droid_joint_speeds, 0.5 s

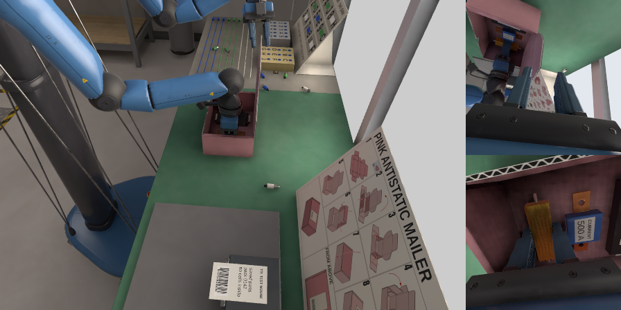R joints -18 15 78 0 -94 18, 508 -74 21, 0 0 -100, -1 100 0, 29. L joints 14 25 93 43 -110 -72, 587 190 228, 16 -62 -76, 97 24 1, 36. Torso joints 816. Base. Camera 569 -814 731, -5 69 -72, 100 8 1

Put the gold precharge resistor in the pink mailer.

[0.00, 0.00, -0.03, 0.00, 0.02, 0.00, 0.53, 0.00, 0.00, 0.00, 0.00, 0.00, 0.00, 0.62, 0.000, 0.000, 0.000, 0.000]
